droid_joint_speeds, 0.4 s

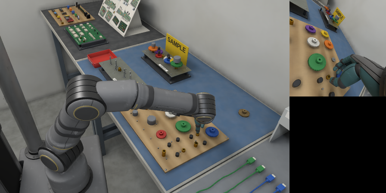R joints 40 21 36 95 24 50 -69, 525 13 42, 0 -1 -100, 67 75 -1, 18, tips 13 24 104, 20 55 106, 5 55 106. Torso joints 362. Base. Camera 180 -505 669, 20 74 -64, 97 -25 1

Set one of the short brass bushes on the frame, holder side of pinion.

[0.00, 0.02, 0.00, 0.04, 0.01, -0.05, -0.03, 0.77, 0.000, 0.000, 0.000, 0.000, 0.000, 0.000, 0.000, 0.000, 0.000, 0.000, 0.000, 0.000, 0.000]
